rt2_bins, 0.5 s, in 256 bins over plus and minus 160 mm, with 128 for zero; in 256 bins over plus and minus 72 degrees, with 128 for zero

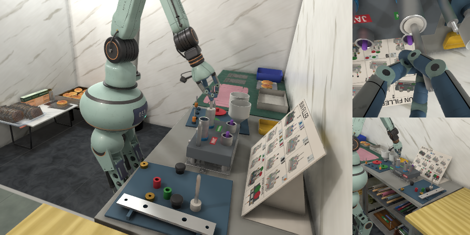R 452 -58 228, 51 12 -85, 43 82 37, 10, tips 0 7 142, 5 -13 144, 10 14 144. Base. Camera 604 -993 543, -29 87 -41, 94 34 5

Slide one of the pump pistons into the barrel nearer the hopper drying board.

0 127 128 118 128 128 128 255 128 112 138 146 138 147 111 140 147 128 128 128
